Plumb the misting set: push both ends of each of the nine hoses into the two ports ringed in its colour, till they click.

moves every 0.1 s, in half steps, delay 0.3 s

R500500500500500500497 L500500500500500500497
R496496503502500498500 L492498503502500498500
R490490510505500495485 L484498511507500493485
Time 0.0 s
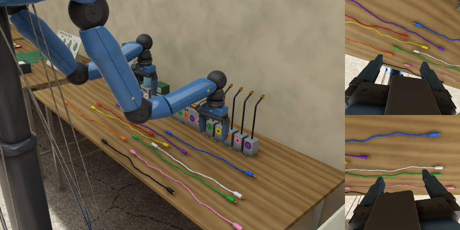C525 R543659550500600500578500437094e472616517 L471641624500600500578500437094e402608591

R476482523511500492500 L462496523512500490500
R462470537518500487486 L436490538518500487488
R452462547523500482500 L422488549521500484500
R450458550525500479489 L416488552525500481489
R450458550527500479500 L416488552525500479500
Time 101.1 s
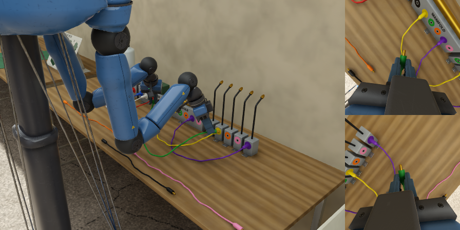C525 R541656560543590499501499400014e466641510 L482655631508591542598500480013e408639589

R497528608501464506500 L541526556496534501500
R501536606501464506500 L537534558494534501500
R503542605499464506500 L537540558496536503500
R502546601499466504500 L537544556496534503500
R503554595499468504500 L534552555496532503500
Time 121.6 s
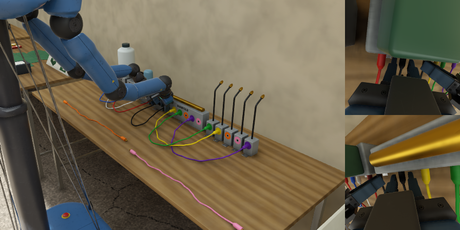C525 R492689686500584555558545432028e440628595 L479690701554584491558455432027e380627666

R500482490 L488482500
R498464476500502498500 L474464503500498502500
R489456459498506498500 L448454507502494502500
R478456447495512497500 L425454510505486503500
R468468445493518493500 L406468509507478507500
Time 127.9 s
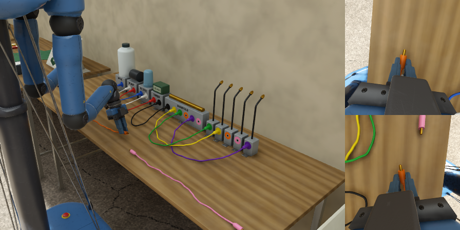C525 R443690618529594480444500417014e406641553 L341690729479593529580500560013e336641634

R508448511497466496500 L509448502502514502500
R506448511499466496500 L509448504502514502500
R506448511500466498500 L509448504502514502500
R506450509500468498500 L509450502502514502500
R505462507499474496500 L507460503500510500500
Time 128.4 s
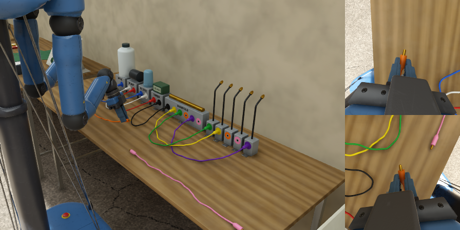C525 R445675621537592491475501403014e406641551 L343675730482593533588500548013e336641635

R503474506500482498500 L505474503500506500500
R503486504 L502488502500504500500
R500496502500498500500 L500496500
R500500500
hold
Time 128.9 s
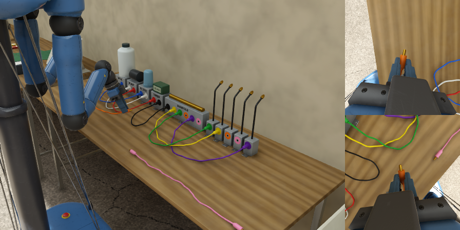C525 R446666623540592499495501400014e406641552 L345666731484592536591500541013e337641638

hold
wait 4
R493504516500502500500 L500498500
R484508537498506502500
R477512561499508504500
R470516581501510504500
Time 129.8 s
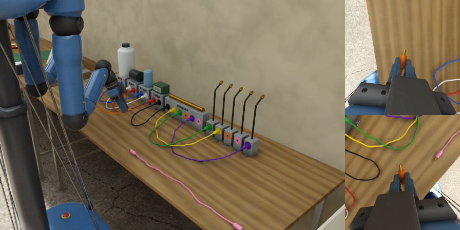C525 R445666625540592498495501400014e406641553 L345666730485592536591500540013e337641638

R466516590501512504500
R464518590503514504500
R463522588503516506500
R466526579503520506500
R473534552503526504500
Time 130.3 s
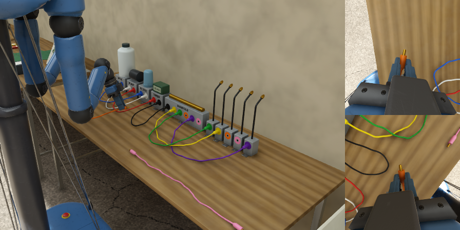C525 R437671646537593494484500401014e409640574 L345666731484592536591500540013e337641638

R480544524502530502500
R484548503500532502500
R488546492500534502500
R490546488502534500500
R490546488502534500500
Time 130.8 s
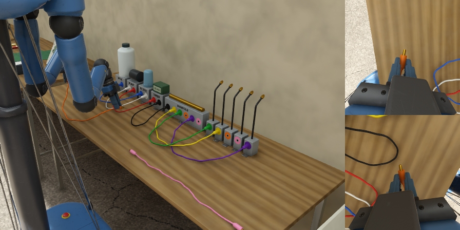C525 R430681658532594486459500409014e408637587 L345666731485592536591500540013e337641638

R490546490500530500500
R491546494500524502500
R495540497500514502500
R500530498500504500514
R500516500
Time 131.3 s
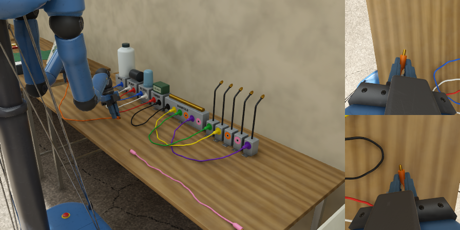C525 R428693655527594478436500423014e409637588 L345666731485592536591500540013e337641638

hold
hold
hold
hold
R500496500
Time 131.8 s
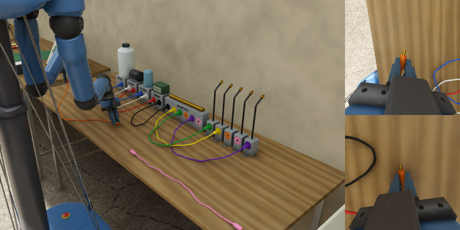C525 R427699655526594477433500426028e409636589 L345666731485592536591500540013e337641638

R500478500
R500458500
R500450498
R500452498
R500472500
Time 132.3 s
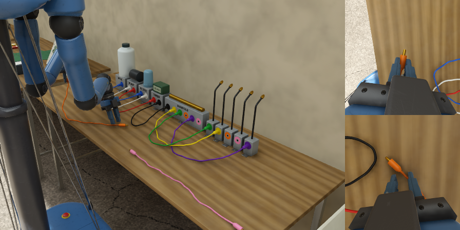C525 R427694655526594477433500426028e409637589 L345666731485592536591500540013e337641638

R500492500
hold
hold
R502498500500496500500
R504498499500490500500
R506500499500480500500
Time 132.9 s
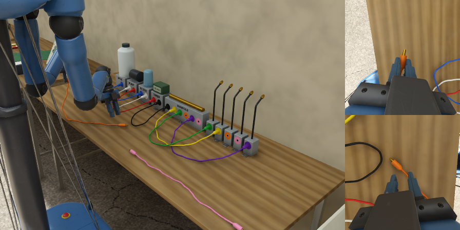C525 R427688655526594477433500426028e409637589 L345666731485592536591500540013e337641638

R508500499500474500500
R508500497500472500500
R508500499500472500500
R506500499500480500500
R504500499500486500500
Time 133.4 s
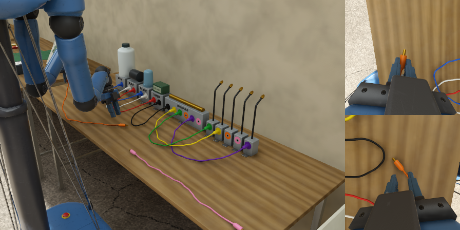C525 R429687655529594482446500416028e408638585 L345666731485592536591500540013e337641638

hold
hold
hold
R504504497500494500500
R509508496500486500500
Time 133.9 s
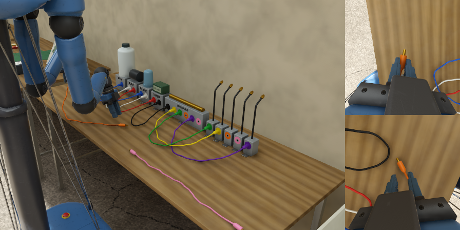C525 R430688655531594486459500409028e408638583 L345666731485592536591500540013e337641638

R513514494500480500500
R513518494502476500500
R513518494502474500500
R513520494500476500500
R513524496500478500500
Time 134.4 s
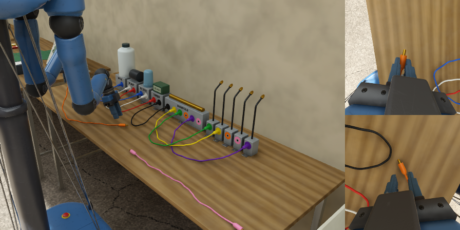C525 R432691654533594491472500404028e408639579 L345666731485592536591500540013e337641638

R511530496500480500500
R506530497500488500500
R502526500
R500516500
hold
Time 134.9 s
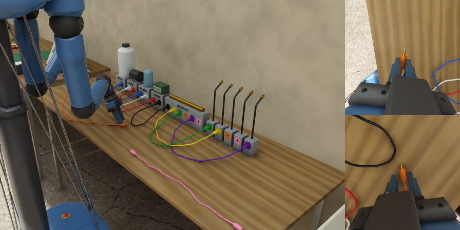C525 R435698653534594497491500400028e409640575 L345666731485592536591500540013e337641638

hold
R500500498500500500472
hold
R500500500
hold
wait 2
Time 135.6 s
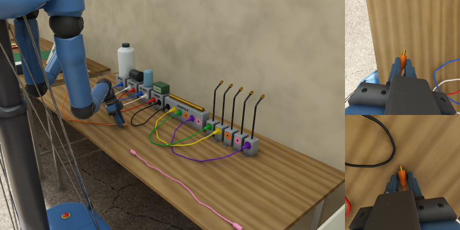C525 R435700652534594497491500400028e409640575 L345666731485592536591500540013e337641638

hold
hold
R501480496
R502458491
R506436479500498498500
R512420465
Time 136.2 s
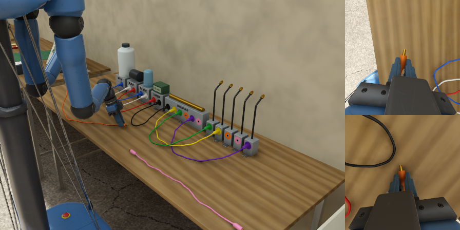C525 R435699652534594497491500400015e409640574 L345666731485592536591500540013e337641638

R522418453499496496500
R528422442499494494500
R529426436499494492500
R529432438499494492500
R526448451499496494500
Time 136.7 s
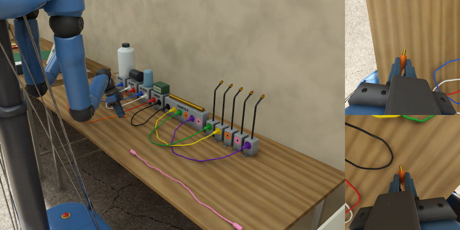C525 R439680644536593499494501400015e408641565 L345666731485592536591500540013e337641638

R516464467497498496500
R509480484
R503494495500500498500
hold
hold
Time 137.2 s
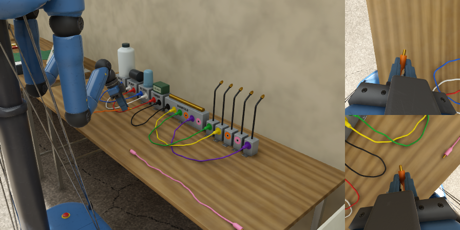C525 R445666631540592500498500400015e407641558 L345666730485592536591500540013e337641638

hold
hold
hold
hold
B500496500
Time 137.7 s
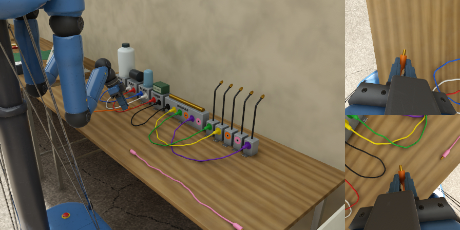C525 R445666630541591500498501400015e407641558 L345666731485592536591500540013e337641638

B500489500
B500481500
B500474500
B499468500
B499463500
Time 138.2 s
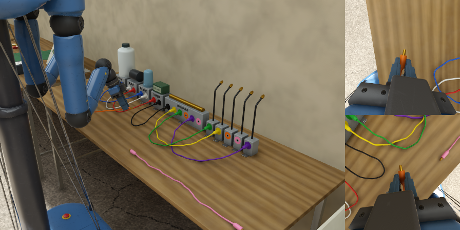C525 R448666627541591499498500400015e410641555 L348666727485592535591500540013e339641634

B500458500
B500453500
B499449500
B499445500
B499442500
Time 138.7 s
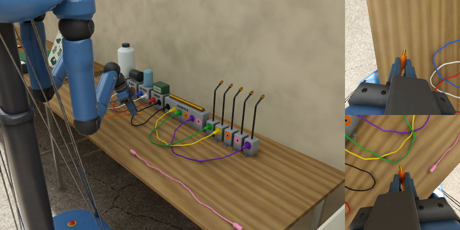C525 R463666609541591499498500400015e424641538 L363666709485592535591500540013e353641618

B499440500
B499440500
B500439500
B500439500
B499441500
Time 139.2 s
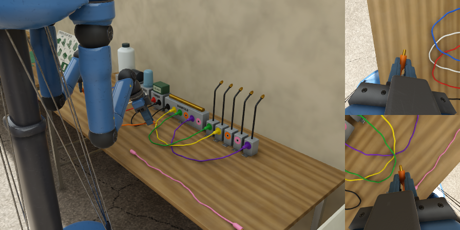C525 R482666585541591500498501400015e444641513 L382666686485592536591500540013e374641593

B499443500
B499445500
B500448500
B500453500
B499458500
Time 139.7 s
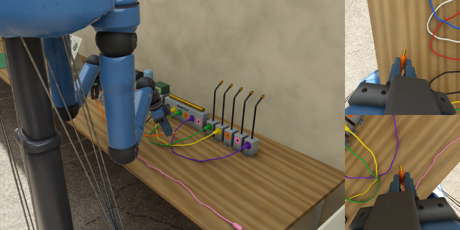C525 R503666560541591500498501400015e465641488 L403666660484592536591500540013e395641568

B499463500
B500469500
B500475500
B499482500
B500488500
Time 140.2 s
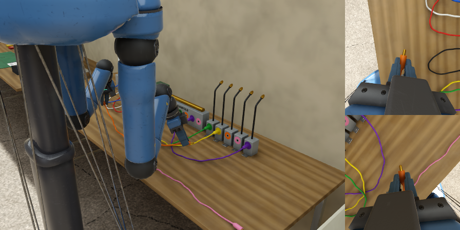C525 R518666543541591500498501400015e480641471 L417665643484592536591500540013e409641550

hold
hold
hold
hold
hold
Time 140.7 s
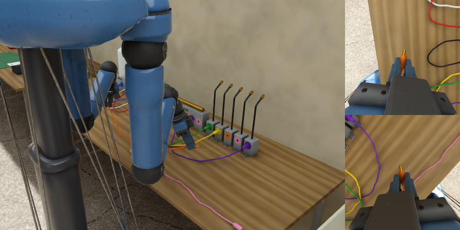C525 R521666539541591500498501400015e483641466 L421666639484592536591500540013e413641546

hold
R504494511 L520492496500508500500
R507488529500498500500 L542488496502516500500
R511480549500496498500 L566482496502524502500
R513476561500494498500 L586478492502532502500
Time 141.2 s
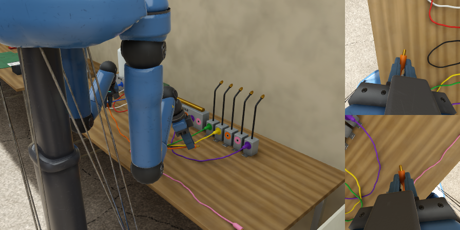C525 R522665541541591500498501400015e483642468 L424665639486592537593500537013e413641546

R514472567500494498500 L596474491502538500500
R516472566500494498500 L598472490502538500500
R516472566502494498500 L600472490502538500500
R518474566502494500500 L598474490502538498500
R522482565500490500500 L597482495502538498500
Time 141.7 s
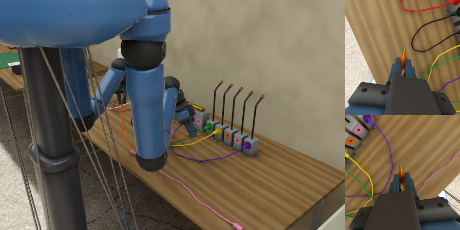C525 R526658558543590501503500400015e487640485 L448658637497591542600501506013e414641550

R528490564500486500500 L596490503500538500500
R535502561500480502500 L596500511500538500500
R543512557501476504500 L591512518498538498500
R550524554501470504500 L590524526496536501500
R556532551501466504500 L590532534494536501500
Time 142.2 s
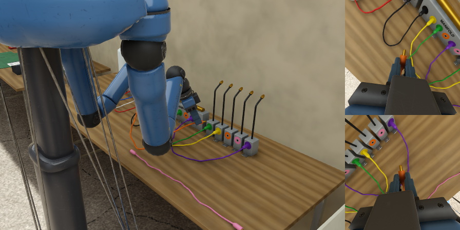C525 R532655574542591506514500401015e491635500 L472655637511591541596501473013e421641559

R560538548499464506500 L586540537494538501500
R562544548499464506500 L582546538496536503500
R559556544499464504500 L580556536496534503500
R554568541499466504500 L573566533496534503500
R545582534499472504500 L560580526496528501500
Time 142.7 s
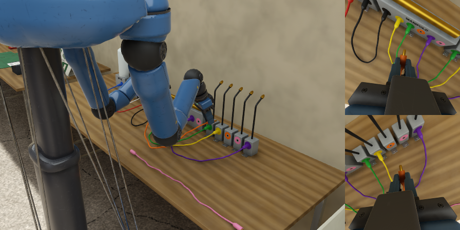C525 R548665589534593516544500410015e499631507 L496665646522593531581501442013e433637572

R535588526498478502500 L544588520498522500500
R524574518500486500500 L527574513500514500500
R512552510500492500500 L514552510500506500500
R505526503 L505526505
R500508500
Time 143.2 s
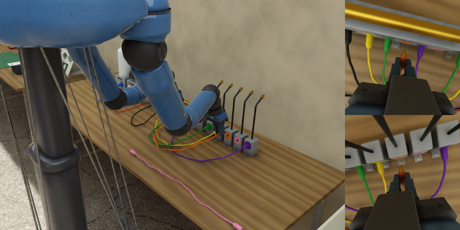C525 R560687598526594522564500423015e507625514 L512687653526594522565500424013e442631581

L498500498
hold
hold
hold
R509500506 L508500509
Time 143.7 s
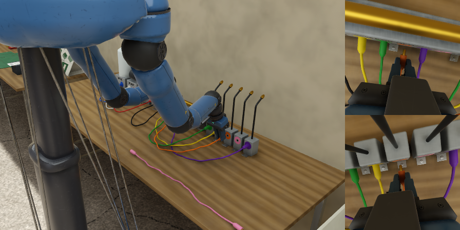C525 R560689598526594522565500424015e508624515 L513689654526594522564500424013e443630582

R518498511 L515498516
R521498516 L520498519
R522500518502502500500 L519500517
R524498520504502497500 L524496520502500498500
R531496527 L534496528505500495500
R538494532505500495500 L539494534
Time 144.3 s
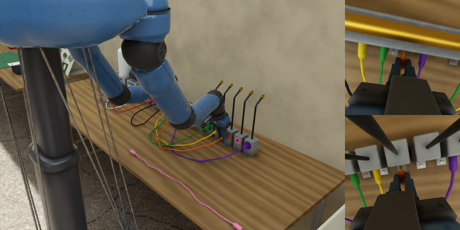C525 R563689601526594522565500424015e511620519 L515690656525594522565500424014e446627586

R543494537509500492500 L546494538507498493500
R541494535 L544494539508498490500
L536496532508500490500
hold
hold
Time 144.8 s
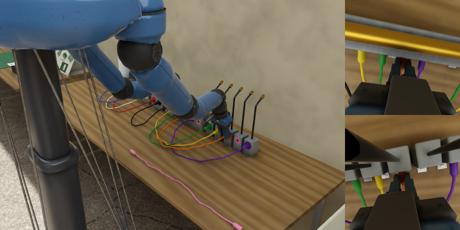C525 R565689602525594521565500424015e514615524 L517689658524595521565500424014e451623590

R527496524507500493500 L527496524507500493500
R517496515505500495500 L517498515505500495500
R507498505504500497500 L507500505
R500498498 L500500498504500497500
R500498498 L500500498
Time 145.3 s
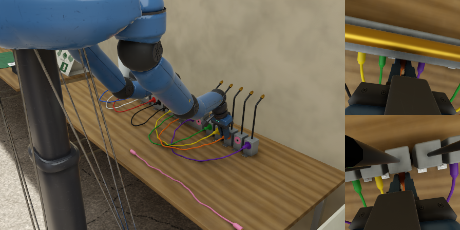C525 R565689602525594521565500424015e513617522 L517689658525595521565500424013e450625589

R500498498 L500500498
R502498498500502500500
hold
hold
R499498496500500500514 L497500496500500500514
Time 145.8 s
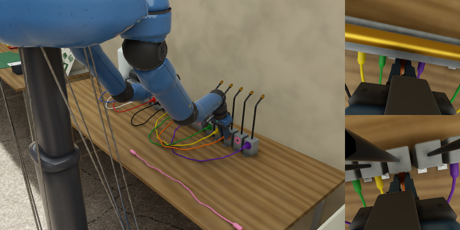C525 R565689602526594523565500424015e512619520 L517689658526594522565500424013e448626587

L497500496
hold
hold
hold
hold
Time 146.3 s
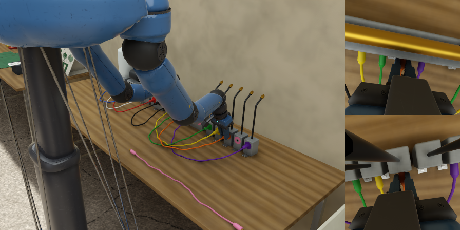C525 R565689602526594522565500424022e512619520 L517689658526594522565500424015e448627587

hold
hold
hold
R493480495 L493480495
R487458484500502500500 L485458486
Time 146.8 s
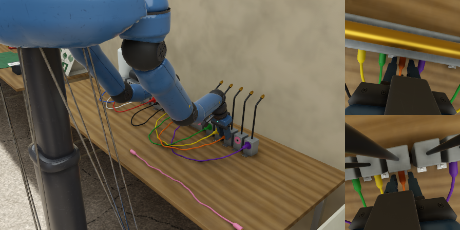C525 R565689602526594522565500424029e512620520 L517689658526594522565500424027e447627586

R480448455500510500500 L470448469500492500500
R478450425502518498500 L455448451500482500500
R480466402502526498500 L446464441502474498500
R482484391500530498500 L446482437502470498500
R485494387500532498500 L445494435502470500500
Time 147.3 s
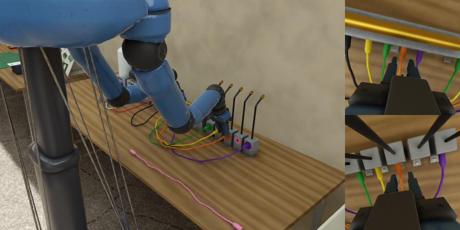C525 R561678590529594521557501418029e506628510 L509678650524594525572500430027e442632580

R487496386500532498500 L445494435502470500500
R486494389500532498500 L443494435502468500500
R483492387500532498500 L444494437502468500500
R483494385500532498500 L444492437502470500500
R483494385499534496500 L443492435502470500500
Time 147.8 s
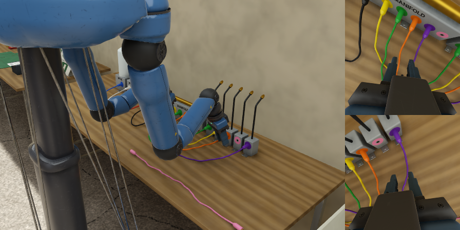C525 R556676559535593512531501405029e496638488 L494676632517593533589500454027e427640562

R485494387499534496500 L443492435502468500500
R485494387500532498500 L443492435502468500500
R483494387498532498500 L444494437502470500500
R483494387498532498500 L444494437502470500500
R483494387500532498500 L443492435502470502500
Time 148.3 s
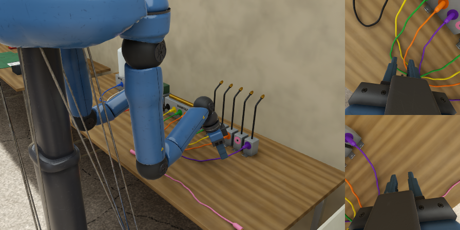C525 R552674528539592501500501400029e484641468 L478674614507592539598500482027e412641549

R483492387497532496500 L443492435502470502500
R483494387497532496500 L443494435502468500500
R488500390498534498500 L446500439500466500500
R498510399498536500500 L458510447498466500500
R508520411500538502500 L472520456496464501500
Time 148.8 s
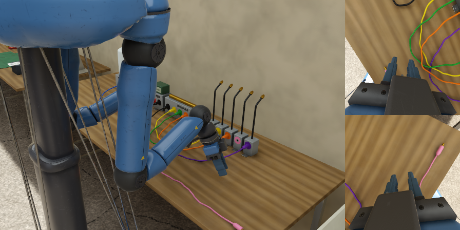C525 R548672500539591490473501404029e468639454 L464672597496591541600500509027e396639542

R521534427501538504500 L486532468496462499500
R532542439501538506500 L498542478494462499500
R537546446503538506500 L505546485491462498500
R536546453503536506500 L506546487493464497500
R528538464503528504500 L504536489495472497500
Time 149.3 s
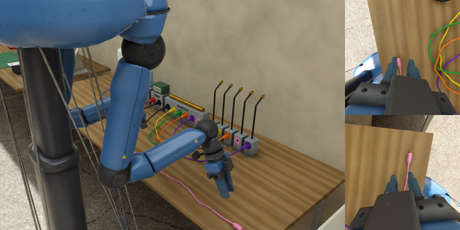C525 R551679477531593478441500419029e461638458 L457678586484592535591500543027e392639543

R520526476502518502500 L504524491495482497500
R510512486502510500500 L501512496498490498500
hold
hold
hold
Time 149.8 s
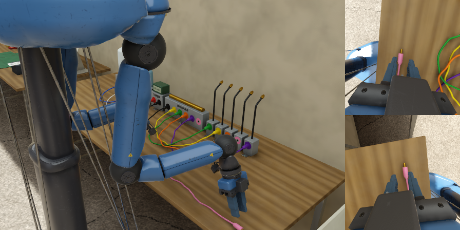C525 R558688468522594475424500434029e468640464 L459687584478594527578500562027e395639544

R498514498 L500516498
R495530497498500500500 L500534498500498500500
R493540495498502500500 L498544498500496500500
R495544495 L498546498
R497538496 L498538498
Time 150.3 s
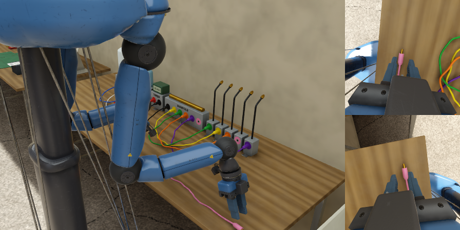C525 R557691468522594474424500435029e467640464 L458691583478594526578501563027e395639544

R498528500 L500528498
R500514500 L500514500
R500504500 L500504500
L500500500
R500500500500500500472 L500500500500498500472
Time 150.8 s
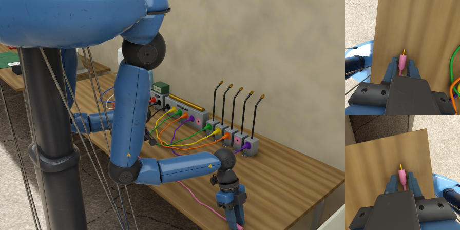C525 R557700467522594473424500435029e466640464 L458700583478594526577500564027e395639544

hold
R500498500
hold
hold
hold
